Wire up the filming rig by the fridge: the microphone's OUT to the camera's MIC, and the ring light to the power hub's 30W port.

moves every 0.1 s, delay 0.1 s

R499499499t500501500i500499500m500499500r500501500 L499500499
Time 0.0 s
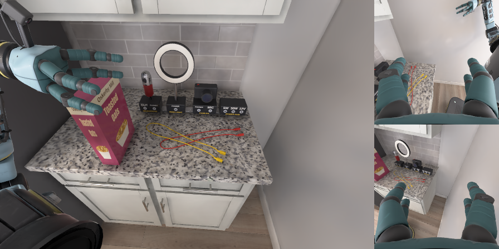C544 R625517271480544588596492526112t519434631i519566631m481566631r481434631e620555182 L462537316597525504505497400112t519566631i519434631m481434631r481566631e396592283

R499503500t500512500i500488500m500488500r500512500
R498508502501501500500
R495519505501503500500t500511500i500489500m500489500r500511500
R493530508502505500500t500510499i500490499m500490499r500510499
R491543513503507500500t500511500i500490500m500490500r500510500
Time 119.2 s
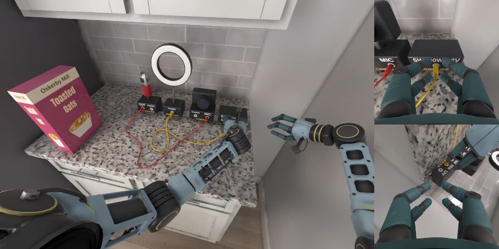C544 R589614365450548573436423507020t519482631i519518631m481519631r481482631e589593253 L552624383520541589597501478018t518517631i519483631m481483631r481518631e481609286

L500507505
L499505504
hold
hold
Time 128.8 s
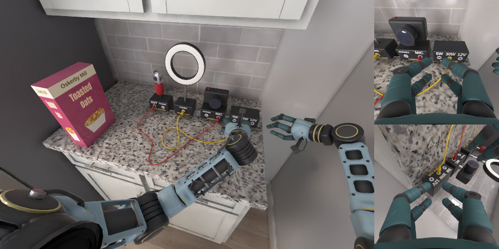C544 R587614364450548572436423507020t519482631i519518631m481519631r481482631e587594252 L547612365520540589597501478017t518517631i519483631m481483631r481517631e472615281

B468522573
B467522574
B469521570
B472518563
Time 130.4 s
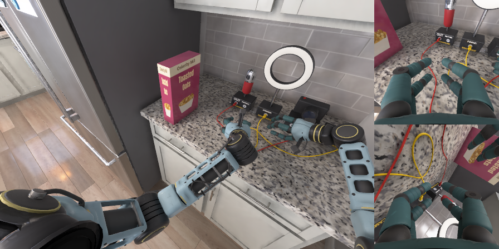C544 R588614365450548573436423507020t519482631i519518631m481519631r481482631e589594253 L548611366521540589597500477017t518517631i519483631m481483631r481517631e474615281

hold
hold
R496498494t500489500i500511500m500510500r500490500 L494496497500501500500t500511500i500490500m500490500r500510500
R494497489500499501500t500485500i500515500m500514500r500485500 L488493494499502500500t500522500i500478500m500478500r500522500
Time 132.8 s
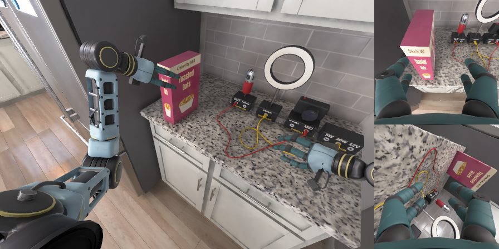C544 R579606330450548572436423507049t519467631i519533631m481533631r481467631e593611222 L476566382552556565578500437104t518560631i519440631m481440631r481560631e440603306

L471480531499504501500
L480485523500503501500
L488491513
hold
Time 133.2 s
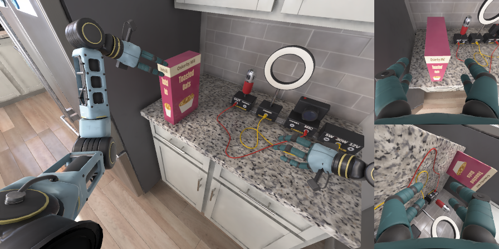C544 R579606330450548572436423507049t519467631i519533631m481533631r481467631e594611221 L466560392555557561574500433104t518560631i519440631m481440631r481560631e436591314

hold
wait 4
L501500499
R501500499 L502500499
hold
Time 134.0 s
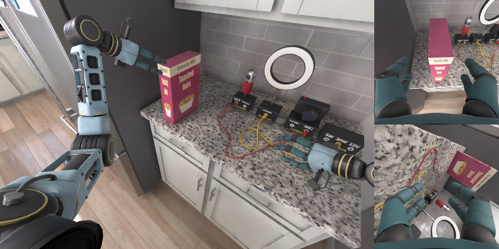C544 R579606330450548572436423507049t519467631i519533631m481533631r481467631e594611222 L466559393555557561574500433104t518560631i519440631m481440631r481560631e436590315

hold
R501499499
L500499498
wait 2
L503501500
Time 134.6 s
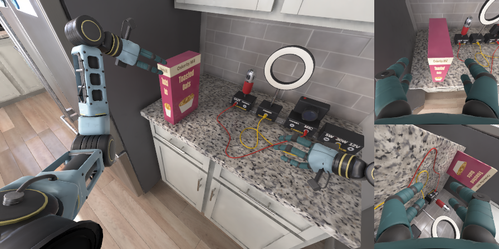C544 R580606330450548572436423507049t519467631i519533631m481533631r481467631e594611222 L466560393555557561574500433104t518560631i519440631m481440631r481560631e436590315

L506504503
L511509507500499500500
L515513511
L520518516500498500500
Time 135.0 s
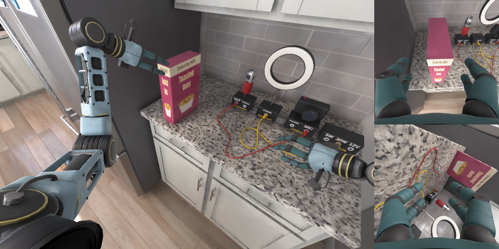C544 R580606330450548572436423507049t519467631i519533631m481533631r481467631e594611222 L469562395555557561575500433104t518560631i519440631m481440631r481560631e437591315

L524521519500498500500
L526523521
L526523521500498500500
L524522520
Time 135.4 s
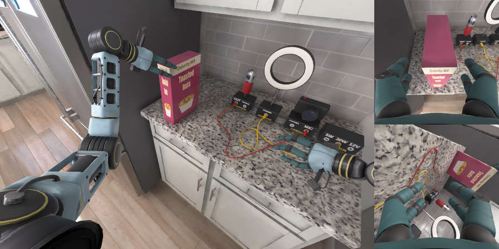C544 R580606330450548572436423507049t519467631i519533631m481533631r481467631e594611222 L475568400554557562575500434104t518560631i519440631m481440631r481560631e440592314

L522520518
L518517515
L515513513t501494500i500506500m500505500r500495500
L510510509
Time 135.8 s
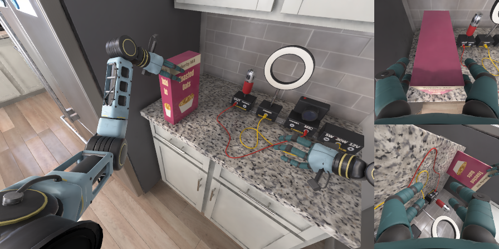C544 R580606330450548572436423507049t519467631i519533631m481533631r481467631e593611222 L482574406553558562576500435104t518560631i519440631m481440631r481559631e444592315

L506506506t500494500i500506500m500505500r500495500
L504504503t500498500i500502500m500501500r500499500
L502501501t500493501i500509501m500509501r500491501
Lt500498500i500502500m500503500r500498500
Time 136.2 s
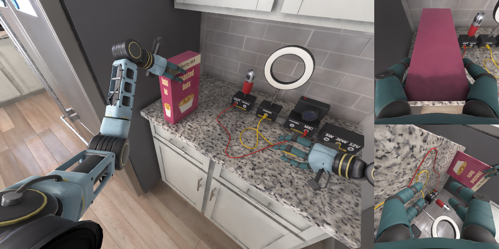C544 R580606330450548572436423507049t519467631i519533631m481533631r481467631e593611222 L484576409553557562576500435091t519554631i519446631m481445631r481554631e445592315

Lt500493501i500510501m500510501r500490501
Lt500495500i500505500m500504500r500496500
Lt500488500i500511500m500511500r500490500
Lt500489499i500510499m500510499r500490499
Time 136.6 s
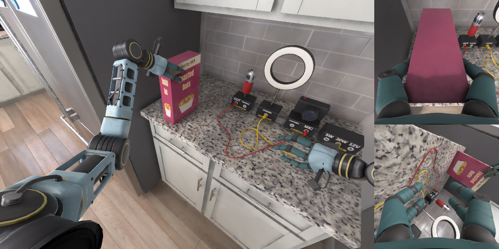C544 R580606330450548572436423507049t519467631i519533631m481533631r481467631e594611222 L484576409553557562576500435075t519546631i519455632m481453632r481547632e445592315

Lt500495499i500504499m500510499r500490499
Lt500498500i500505500m500502500r500498500
Lt500491500i500516499m500513500r500488500
Lt500483498i500527496m500523497r500477497
Lt500482498i500528495m500526496r500475496
hold
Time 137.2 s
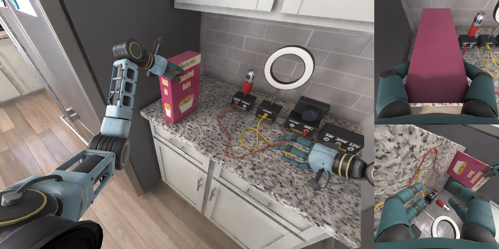C544 R580606330450548572436423507049t519467631i519533631m481533631r481467631e593611221 L484576409553558562576500435063t519540631i519460631m481460631r481540631e445592315

Lm500524496
hold
L498497498
L499495498
L499491498501499499500
L499486498502500498500
L501481496503500498500
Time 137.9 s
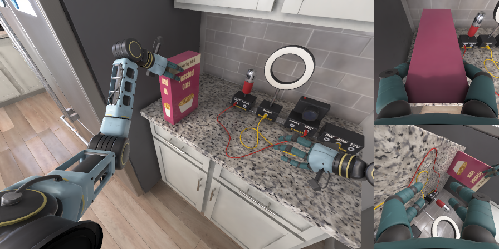C544 R580606330450548572436423507049t519467631i519533631m481533631r481467631e594611221 L484575409553557562576500436063t519540631i519460631m481460631r481540631e446591315

L503478494503500497500
L508475489504500497500
L512476485504500496500
L518478479505500496500
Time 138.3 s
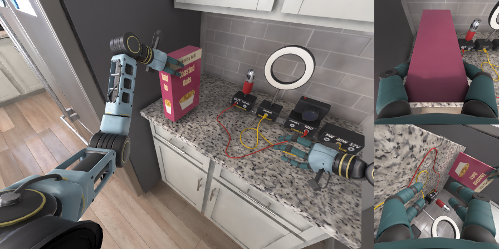C544 R580606330450548572436423507049t519467631i519533631m481533631r481467631e594611221 L485570407554555564576500435063t519540631i519460631m481460631r481540631e446590315

L523481475
L529484469504500497500
L534486465504500497500
L535488464
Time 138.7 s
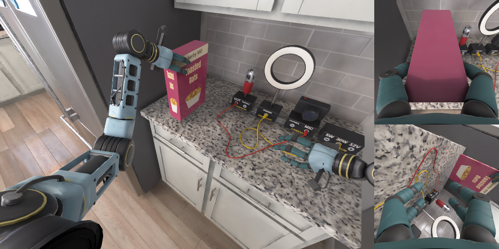C544 R580606330450548572436423507049t519467631i519533631m481533631r481467631e594611221 L492564400555551566577500436063t519540631i519460631m481460631r481540631e449592314

L534490465503500497500
L529492469
L524494473
L517494480502501498500
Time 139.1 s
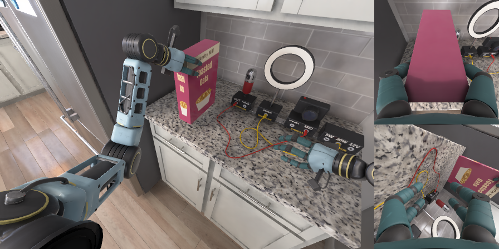C544 R580606330450548572436423507049t519467631i519533631m481533631r481467631e593611221 L503562390556548567577500436063t519540631i519460631m481460631r481540631e454597311

L513495485
L507496491
hold
L501498496
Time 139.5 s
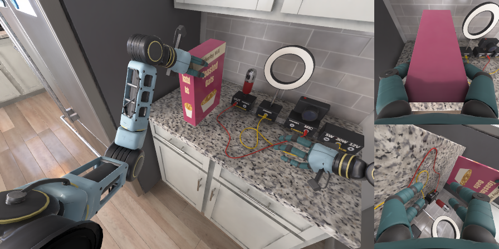C544 R580606330450548572436423507049t519467631i519533631m481533631r481467631e593611221 L506561387557548567576500436063t519540631i519460631m481460631r481540631e455598311

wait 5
L499497498
hold
L498497498502500499500
hold
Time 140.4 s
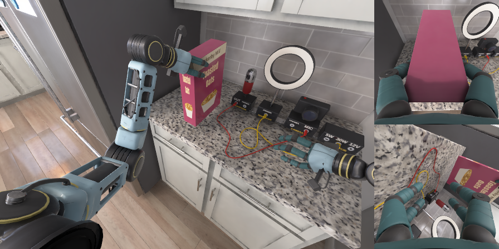C544 R580606330450548572436423507049t519467631i519533631m481533631r481467631e593611221 L506561386557548567576500435063t519540631i519460631m481460631r481540631e455598310

hold
hold
L500500497500500499500
L500504497500499500500
L499509497499499501500
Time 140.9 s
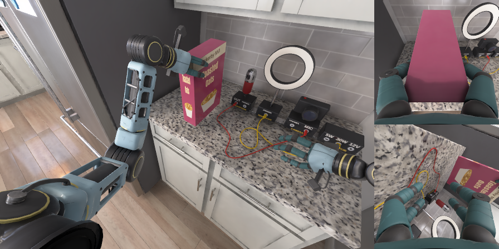C544 R580606330450548572436423507049t519467631i519533631m481533631r481467631e593611221 L506561387557547567576500435063t519540631i519460631m481460631r481540631e455598310

L499515497498500502500
L499520496497500503500
L499524496496500503500
L499524496496500503500
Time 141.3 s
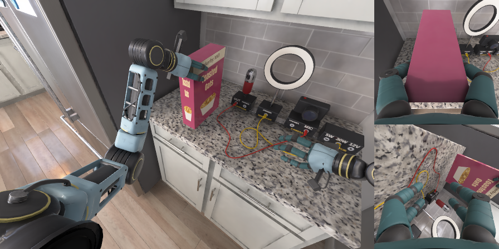C544 R580606330450548572436423507049t519467631i519533631m481533631r481467631e593611221 L506567386555551566577500436063t519540631i519460631m481460631r481540631e454600309

L499522496497500503500
L499518497498500502500e494505496
L499514497
L498508498
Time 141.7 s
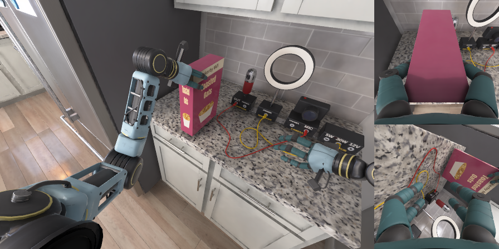C544 R580606330450548572436423507049t519467631i519533631m481533631r481467631e593611221 L506573386554555564577500436063t519540631i519460631m481460631r481540631e453602307

L499506498499500500500t500487499i500520498m500518498r500482498
Lt500496500i500507500m500506500r500494500
L500501498500500500500t500501500i500499500m500499500r500501500
Lt500503500i500497500m500497500r500503500
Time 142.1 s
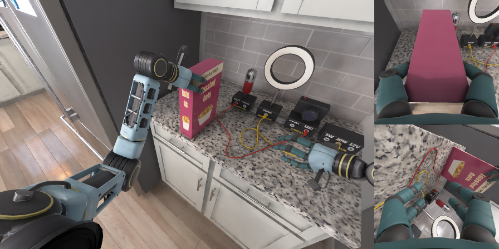C544 R580606330450548572436423507049t519467631i519533631m481533631r481467631e593611221 L506576386553556563577499436064t518540631i519459631m481460631r481540631e452603307

Lt500505500i500495500m500495500r500505500
Lt500516500i500484500m500484500r500516500
L499500499t500515500m500486500r500514500
Lt500509499i500490499m500490499r500510499
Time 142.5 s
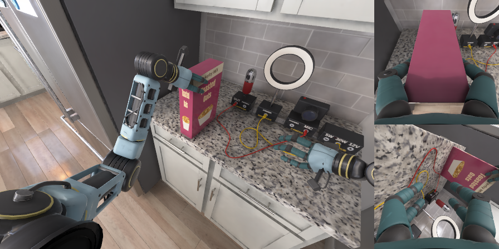C544 R580606330450548572436423507049t519467631i519533631m481533631r481467631e593611222 L506576386553556563577500436085t518551631i519450632m481450632r481550632e452603307

Lt500502500m500497499
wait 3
Li500501500
L498498498
L496496496
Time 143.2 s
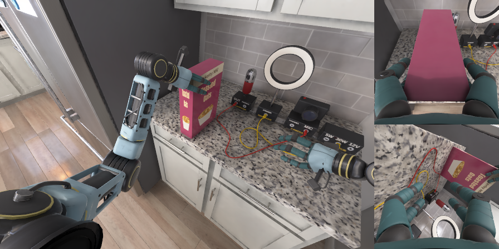C544 R580606330450548572436423507049t519467631i519533631m481533631r481467631e593611222 L506576386553556563577500436096t518556631i519444631m481444631r481556631e452603307

L493492492
L490489487
L485483481
L480479476
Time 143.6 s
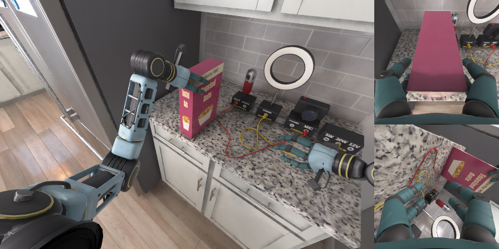C544 R580606330450548572436423507049t519467631i519533631m481533631r481467631e593611222 L504574383553556563577500436096t518556631i519444631m481444631r481556631e451603307

L476474470
L473471467
L473471467
L474473470e487491508
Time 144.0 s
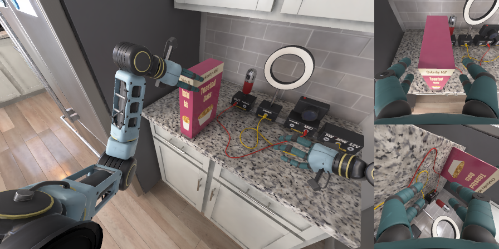C544 R580606330450548572436423507049t519467631i519533631m481533631r481467631e593611222 L496566374553556564577500436096t518556631i519444631m481444631r481556631e449602307

L480479476e484491508
L485485482e483491507
L491491488
hold
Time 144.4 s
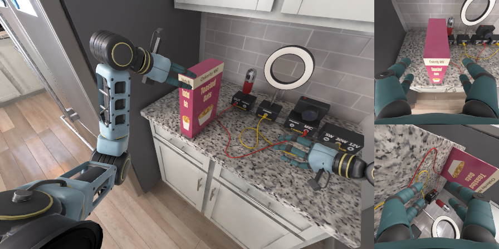C544 R580606330450548572436423507049t519467631i519533631m481533631r481467631e594611222 L491560368553556564577500436096t518556631i519444631m481444631r481556631e445600309

hold
hold
hold
hold
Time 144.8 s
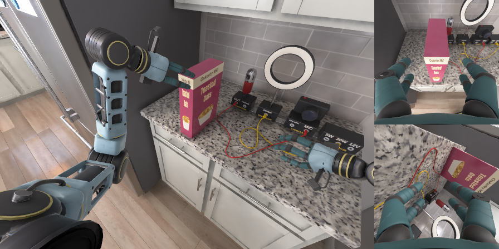C544 R580606330450548572436423507049t519467631i519533631m481533631r481467631e593611222 L490560367553556563577500436096t518556631i519444631m481444631r481556631e444600310

L499499499
hold
hold
hold
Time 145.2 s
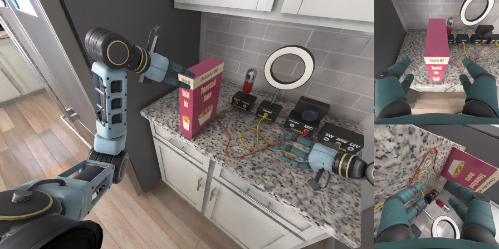C544 R580606330450548572436423507049t519467631i519533631m481533631r481467631e594611222 L490560367553556563577500436096t518556631i519444631m481444631r481556631e444600310

hold
hold
hold
hold
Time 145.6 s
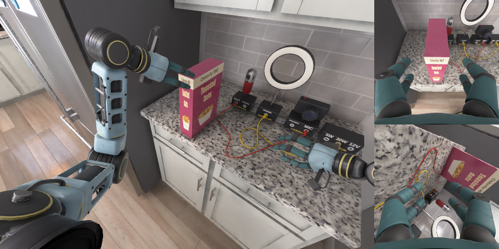C544 R580606330450548572436423507049t519467631i519533631m481533631r481467631e594611222 L490559367553556563577500436096t518556631i519444631m481444631r481556631e444599310

done
